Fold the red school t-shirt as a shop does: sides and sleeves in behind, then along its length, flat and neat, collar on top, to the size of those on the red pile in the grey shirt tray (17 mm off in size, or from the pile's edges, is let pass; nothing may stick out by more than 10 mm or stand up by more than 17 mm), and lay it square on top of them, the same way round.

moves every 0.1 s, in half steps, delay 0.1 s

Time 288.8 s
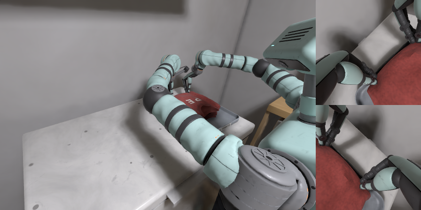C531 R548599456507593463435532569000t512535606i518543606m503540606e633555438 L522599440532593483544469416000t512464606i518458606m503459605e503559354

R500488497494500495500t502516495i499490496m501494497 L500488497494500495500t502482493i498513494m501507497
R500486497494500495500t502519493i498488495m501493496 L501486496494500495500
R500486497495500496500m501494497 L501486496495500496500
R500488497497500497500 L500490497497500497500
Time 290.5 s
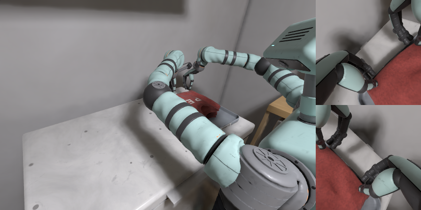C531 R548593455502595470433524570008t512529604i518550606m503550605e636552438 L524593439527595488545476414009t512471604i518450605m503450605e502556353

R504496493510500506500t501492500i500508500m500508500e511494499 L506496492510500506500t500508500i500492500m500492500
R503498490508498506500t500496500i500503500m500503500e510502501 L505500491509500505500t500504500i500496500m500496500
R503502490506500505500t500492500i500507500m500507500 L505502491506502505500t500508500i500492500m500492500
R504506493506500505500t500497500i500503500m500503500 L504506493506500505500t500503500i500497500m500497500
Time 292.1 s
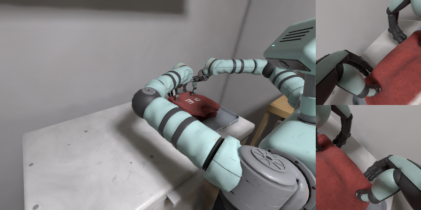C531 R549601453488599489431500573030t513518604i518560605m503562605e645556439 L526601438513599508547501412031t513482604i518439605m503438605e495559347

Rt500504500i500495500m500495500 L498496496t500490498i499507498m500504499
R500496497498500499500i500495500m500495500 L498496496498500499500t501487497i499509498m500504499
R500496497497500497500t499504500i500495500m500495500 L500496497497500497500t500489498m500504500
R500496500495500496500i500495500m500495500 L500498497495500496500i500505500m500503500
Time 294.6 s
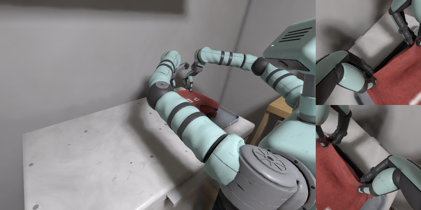C531 R549596454512590458436539566000t512528606i520541605m503541607e631552438 L525596438536590476542461418002t513466602i518452604m503451604e506557356

hold
Ri495492496
hold
hold
R501500498498500499500i495491496 L498498496498500499500
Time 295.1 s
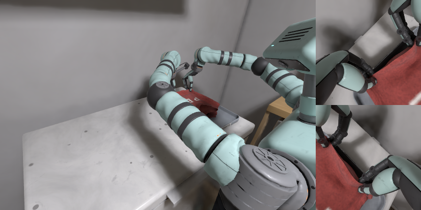C531 R548596454512590458436539566000t512528606i521540605m503541607e631552438 L525596438536590476542461418002t513466602i518452604m503451604e506557356

R500502500496500499500 L497500497497500497500
R499504502497500497500 L498504499495500496500
R499506502497500497500t503520493i500488495 L497506500i499505499
Rt503517494i501490496m501495497 L497502500t500496499i499504499m500501500
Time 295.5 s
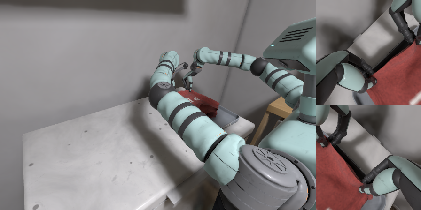C531 R548597455513589456437542565000t511529606i515542605m503541606e630553438 L524597439538589474541458419002t513466602i518452604m503451604e507558357

R497498500503500503500t503513497i503495499m501498498 L498498499506500502500t500497499i499503499
R497496500509500505500t502503499i503504500m501506499 L498496499509500505500t500498499i500502499
R497496500512500508500t502500499i502508500m500507499 L497496500510500506500t500502500i500499500m500499500
R497494500511500509500t501501499m500507499 L497496500509500508500t499510502i500492501m500493501
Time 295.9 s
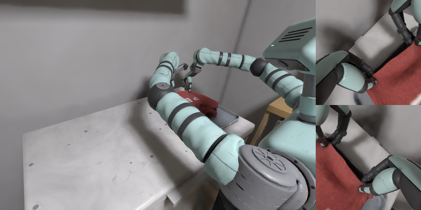C531 R548598455511591459436538567002t512530606i518544605m503545606e630554438 L524598440536590478542463417002t513467603i517452604m503451604e506558356

R499494502508500506500t501499499i501507500 L499494502508500506500t499507502i500495501m500497501
R497494503506500505500t501498499i500505500m500504500 L499492502507500504500t499511502i500491501m500493501
R496490502505500504500t500497500 L499490502506500502500t500503500i500498500m500499500
R496486499t500494500i500504500m500505500 L496486502503500503500t500507500i500494500m500494500
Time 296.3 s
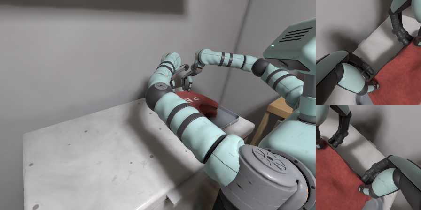C531 R547597457506593464434531569010t513529604i518552605m503551605e632554438 L523597441532593483543469415019t512476605i518445605m503445605e505558355

R497482500t500496500 L497482500t500501500i500499500m500498500
R497478500t500494500i500505500m500506500 L498478499500500500500t500505500i500495500m500495500
R497474500498500499500t500497500m500504500 L500474500498500499500t500501500i500499500m500499500
R500474497t500494500i500505500m500505500 L500476497497500497500t500506500i500494500m500494500
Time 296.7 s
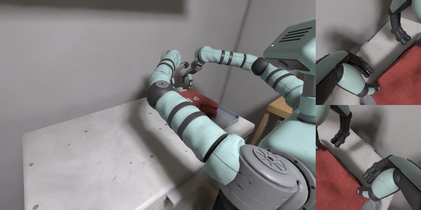C531 R546594457506593464434531569020t513523604i518556605m503556605e631553438 L522594442532593483544470415026t512480605i518441605m503441605e505556356

R504478495498500499500t500490500i500509500m500509500 L501480493t501510500i500490500m500490500
R508476497497500497500t500485500i500514500m500513500 L502476488498500499500t501515500i500485500m500485500
R511468496497500497500t500483500i500517500m500517500 L501468483497500497500t500518500i500483500m500483500
R511464493497500497500t500481500i500518500m500518500 L501464480497500497500t500516500i500485500m500485500
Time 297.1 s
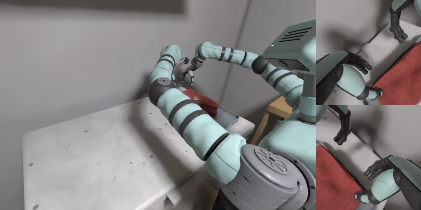C531 R547588457508592462434533568048t513509605i518570605m503570605e631550437 L523588440534592481543467416055t513494605i518426605m503426606e506553356

R511462493497500497500i500513500 L500464482497500497500
R511464496495500496500 L499464483495500496500
R511464496495500496500 L500464484495500496500
R510464498495500496500 L500464484495500496500
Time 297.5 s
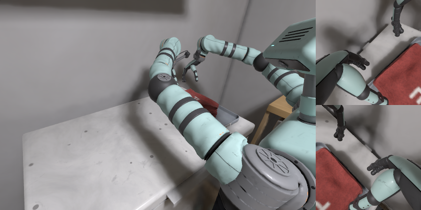C531 R549581457510591460435537567074t513496605i518583605m503582605e631547436 L522581438536591479542464417075t513504605i518417605m503417605e506550355

R510462498495500496500 L499462486494500498500
R510462498495500496500 L499462486494500498500
R510462498495500496500 L499464486495500496500
R508470497 L498468487497500497500
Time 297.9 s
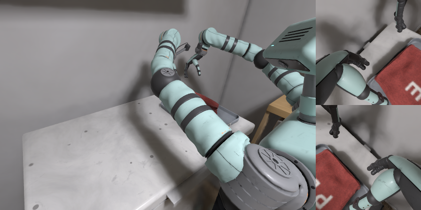C531 R552573457512589456437541565075t513495605i518583605m503583605e629542435 L522573435538589475541459418075t513505605i518417605m503417605e509545355

R505478497500500497500 L498478490497500497500
R504486498498500499500 L501486493
hold
hold
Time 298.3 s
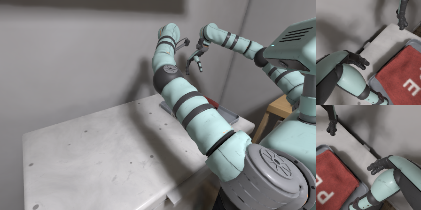C531 R553570457513588455437543565075t513495605i518583605m503583605e629541434 L522570434539588474541458419075t513505605i518417605m503417605e510544355

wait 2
L500498494
hold
L500498494
hold
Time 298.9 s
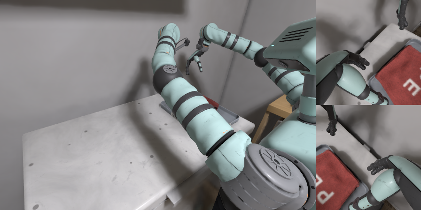C531 R553570457513588455437543565075t513495605i518583605m503583605e629541434 L522570434539588474541458419075t513505605i518417605m503417605e510544355

hold
R505496491t500499500i500501500m500502500 L503496490502500501500t500502500i500499500m500498500
R510496485503500500500t500494499i500506499m500507500 L509494484t500506499i500494499m500493500
R513494479504500501500e518492500 L512494476503500503500e480492483
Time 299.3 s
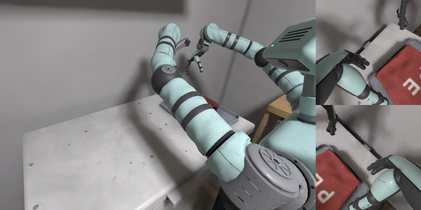C531 R553570456513588455437543565077t513495604i518584605m503584605e629541434 L522570433539588474541458419077t513506605i518416605m503416606e509544354

R519494474503500503500 L516496469503500503500e473494477
R524492468505500504500 L520494464506500502500
R527494465505500504500 L522494461506500502500
R528492464505500504500 L524494460505500504500
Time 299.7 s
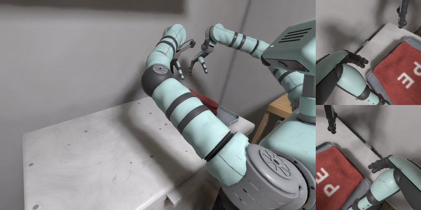C531 R558570450511590459436538567081t513490603i518589604m503589605e639539435 L527569426536591478542463417081t513510603i518411604m503410606e500542347

R528494464505500504500 L524496460505500504500
R528494464505498504500 L524494460505500504500
R528492464506498502500 L524494460505500504500
R528492464506500502500 L522494458505500504500
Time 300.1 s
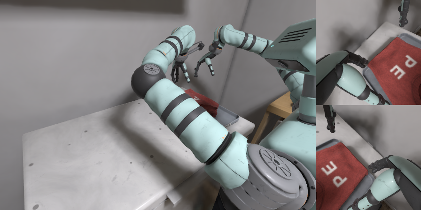C531 R564569443508592462434534568081t513490603i518589604m503589605e647538434 L531569419533592481544467416081t513510603i518411604m503410606e496540342

R528494464505500504500 L522494458506500502500
R528494464505500504500 L524494460506500502500
R528494464505500504500 L524494460505500504500
R528492464503500503500 L525492461503502503500
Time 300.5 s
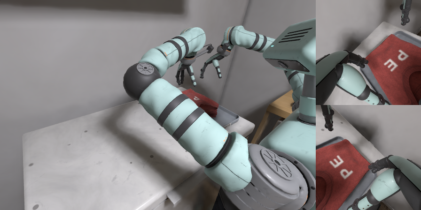C531 R570568436506594467434529569081t513490603i518589604m503589605e655538433 L536569411531594486545473415081t513510603i518411604m503410606e493538336

R528492464504500501500 L525494461505502504500
R528494464506500502500 L524494460505500504500
R528494464505500504500 L521494460505500504500
R524494468503500503500 L520494464505500504500
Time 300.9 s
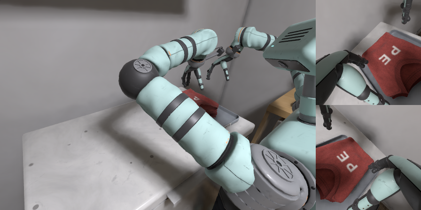C531 R576568428503595470433524570081t513490603i518589604m503589605e663537430 L542568402528595489545477414081t513510603i518411604m503410606e491534332

R521494473503500503500 L517496470503500503500
R514496480503498503500 L513496479502500501500
R509496487 L507496485
R505496491 L505496491500500500500
